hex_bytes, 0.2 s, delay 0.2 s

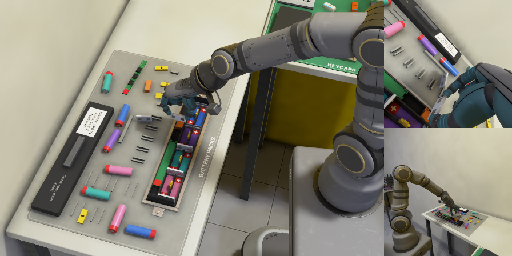R -18 990 794, 0 100 -1, -95 0 30, 19, tips 13 17 104, 13 60 105, 5 37 53. Base. Camera 1049, 1 80 61, 100 -1 0

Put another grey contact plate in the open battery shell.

7F97E982B800800800F4A800800800800800800800800800800800800
